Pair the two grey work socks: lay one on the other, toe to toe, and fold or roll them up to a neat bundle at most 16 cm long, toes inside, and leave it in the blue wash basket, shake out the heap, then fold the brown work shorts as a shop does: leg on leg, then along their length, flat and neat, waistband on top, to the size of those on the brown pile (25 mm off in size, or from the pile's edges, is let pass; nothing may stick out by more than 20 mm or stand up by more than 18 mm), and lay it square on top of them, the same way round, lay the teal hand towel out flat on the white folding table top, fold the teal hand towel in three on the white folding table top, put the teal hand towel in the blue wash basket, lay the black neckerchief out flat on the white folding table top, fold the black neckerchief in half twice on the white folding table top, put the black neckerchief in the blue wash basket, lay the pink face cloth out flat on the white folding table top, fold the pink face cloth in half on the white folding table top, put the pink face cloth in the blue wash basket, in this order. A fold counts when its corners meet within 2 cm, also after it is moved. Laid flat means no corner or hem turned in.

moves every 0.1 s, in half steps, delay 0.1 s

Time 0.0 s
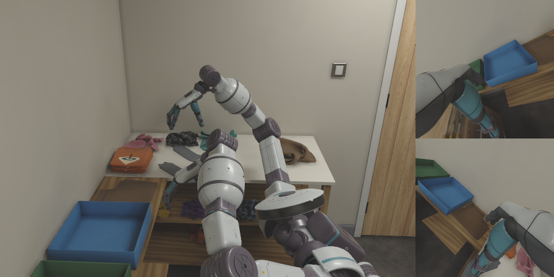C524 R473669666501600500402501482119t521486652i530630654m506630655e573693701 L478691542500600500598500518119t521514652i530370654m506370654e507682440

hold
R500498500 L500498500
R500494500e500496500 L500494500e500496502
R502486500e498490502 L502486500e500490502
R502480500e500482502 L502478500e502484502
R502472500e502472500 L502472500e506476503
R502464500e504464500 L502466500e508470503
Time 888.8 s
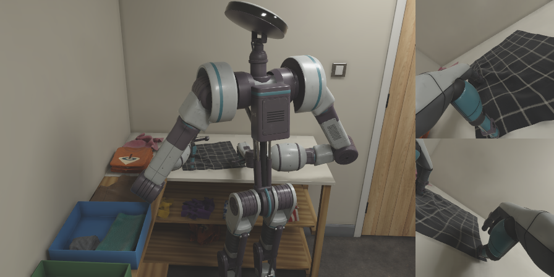C524 R546747731496581559494441581042t521527653i530589654m506589654e665707674 L474751735500600501514501401119t521513652i530370654m506371654e433713602

L500506498
Lm500506501
hold
Lm500505501
hold
Lm500504502
hold
hold
Lm500503501
hold
Lm500503500
hold
Lm500502500
Rt499492500
hold
Lm500502501
hold
hold
Lm500501500
hold
hold
Lm500501501
Rt499493501
Lm500500501
hold
hold
hold
hold
hold
hold
hold
Rt498493501 Lm500499500
hold
hold
hold
Rt499493501
hold
hold
hold
hold
hold
Lm500499500
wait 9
R502506498 L498504496m500498501
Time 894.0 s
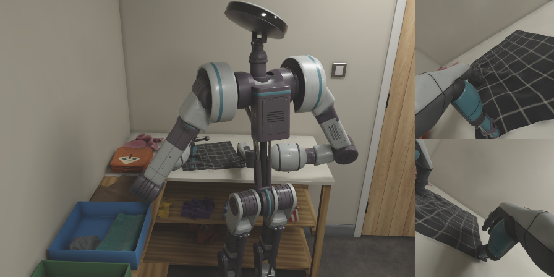C524 R546747731496581559494441581042t521527653i530589654m506589654e665707674 L474751735500600501514501401119t521513652i530370654m506370654e433713602

R502506496 L499504490
R503504492t498493501 L501502484496502500500
R503502488 L502502478m499501500
R503502484 L502500472m499504500
R504502480 L503498470498502500500
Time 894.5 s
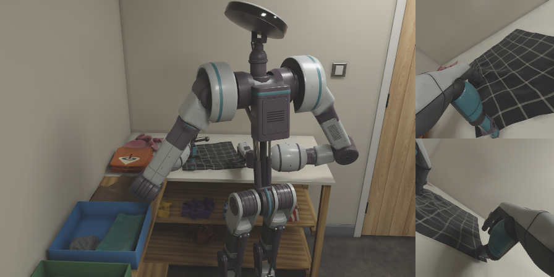C524 R546747729496581559494441581043t521526654i530589654m506589654e665707672 L475751731500600500513500401119t521513652i530370654m505367654e432712599

R504502480500502500500 L504498474m500504500
R504502480 L506498478m500502500
R502502480500502500500t500495500 L506500482498502498500m501500500
R504502478500502500500 L505500488500504500500
R504504476500504500500 L507500493500506500500
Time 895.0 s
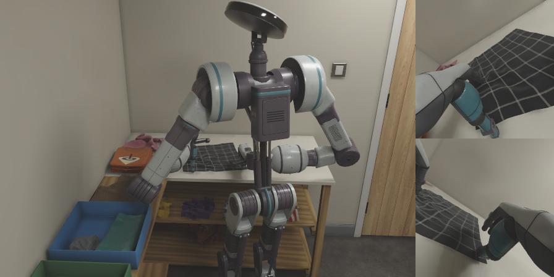C524 R547746724497581559496441581045t520524654i530589654m506589654e665708669 L476750726500600500511500401119t521514652i530370654m506370654e430711594

R504504476500506500500t501497500e495508490 L509500493500508500500
R504504476500506498500t501498500 L507500493500508500500
R506504478500506498500 L507502493500508500500
R506502476500506500500t500499500 L508502495500508498500
R506502474500506500500 L510500495498508498500
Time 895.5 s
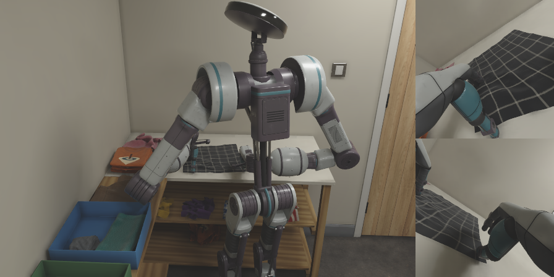C524 R549746718500581559499441581044t522525653i530589654m506589654e664710666 L478750724500600500504500400119t521513652i530370654m506370655e428709593

R506502472t500499500 L510500495498508500500
R506502474500506500500 L508500497500508500500
R508502475500506500500t499500500 L508502497500508500500
R506502472500506500500 L510502497500508500500
R508502475e497504488 L510502497500508500500
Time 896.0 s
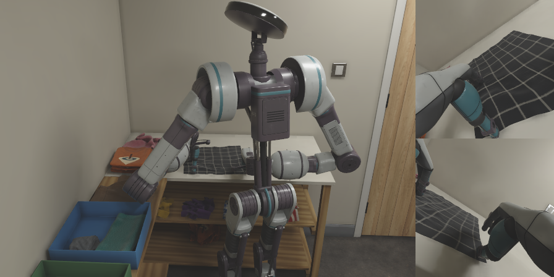C524 R550747711502581559503441581043t521525653i530589654m506589654e663712660 L480750723500600500497500400119t521513652i530370654m506370655e427708594

R506502478500504500500t500501500e497504492 L510500497500506498500
R505502484 L506500499500504498500
R503500488 L504500500500504500500
R501500492500502498500
R500500498
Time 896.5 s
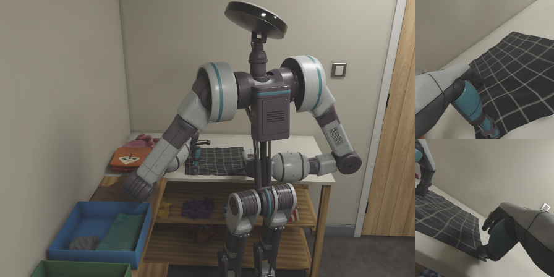C524 R552747707504580559505441580042t521526653i530589654m506589654e663712658 L482750723500600500493500400119t521513652i530370654m506370655e426708595

hold
hold
hold
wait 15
R500498500496500502500 L500496500
R500492500494500501500 L500492500
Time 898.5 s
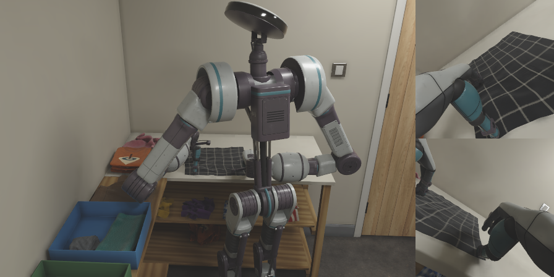C524 R552747707504581558505441581042t521526653i530589654m506589654e663713658 L482750722500600500493500400119t521513652i530370654m506370655e426708594

R500486500490500501500 L500486500
R500484500488500501500 L500482500
R500482500484500503500 L500478500
R502482500484500503500 L500478500
R502486500488500501500 L500486500
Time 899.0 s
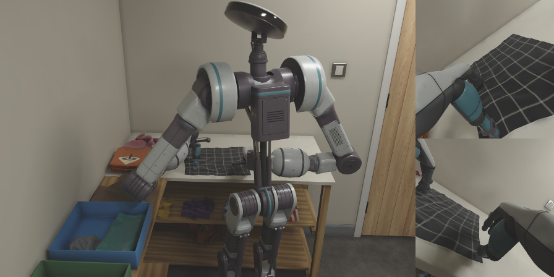C524 R551743707503587548506452587042t521526653i530589654m506589654e664712659 L482745722500600500493500400119t521513652i530370654m506370655e425707595

hold
hold
hold
R500496500494500499500t500502500i500498500m500498500 L500492500t500492502i500505501m500502500
R500488502486498501500t500505500i500496500m500496500e501496514 L500484498t500488502i500508501m500505500
R500484502480498502500i500496500e502494518 L498480496t500487501i500510501m500509500
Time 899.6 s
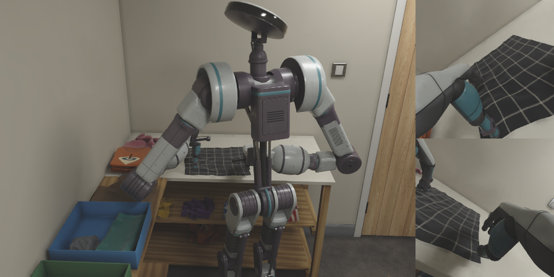C524 R552742707503590544506456590040t521527653i530588654m506588654e664712660 L482744722500600500493500400117t521510653i530374654m506371654e424707596

R500484502480498502500t501507499i500496500 L497484494500502500500t500488500i500510500m500510500
R500486500480498500500t500499500i500499500 L493484489t500490500i500510500m500511500
R500488500482498500500t500504499i500497499m500498499 L491486487500502500500t500490500i500510500m500511500
R500488502482498500500t500498500i500501500m500499500 L489484483500502500500t500489500i500510500m500511500
R500488502480498500500i500501500 L487484483500504500500t500489500i500510500m500511500
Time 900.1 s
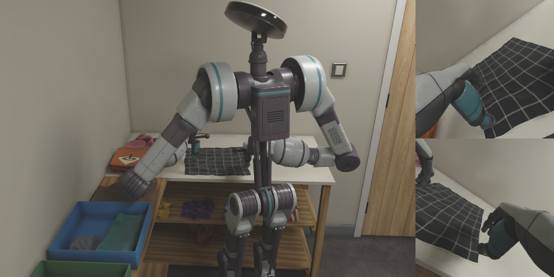C524 R551738706501596528504472596030t522533653i530583654m506584654e664711663 L480740720500600500492500400082t521491653i530391655m506388654e421704594

R500488502480498500500m500501501 L486486481t500490500i500511500m500510500
R498490502482498500500 L486490479t500491500i500511500m500511500
R500494502482498500500e496496518 L484490475500502500500t500492500i500511500m500511500
R500492500482498502500 L482490472t500492500i500511500m500511500
R500494502482498500500 L482492474498502500500t500491500i500506500m500511500
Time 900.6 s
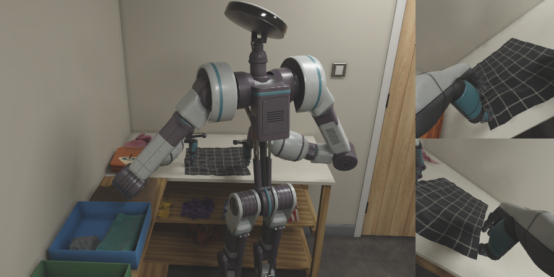C524 R551736706500599511503489599033t522531653i530585654m506585655e663710667 L476736714500600501489501401049t521476653i529408655m506405655e416698588

R498498500484498501500 L486496477498502500500t500498500i500505500m500505500
R498498502488498501500 L489496483t500497500m499505500
L491500487t500498499i500504499m500501499
R502498502496500500500 L495500493t501489498i500508498m500504499
R502500500 Lt500499500i501500500m500501500
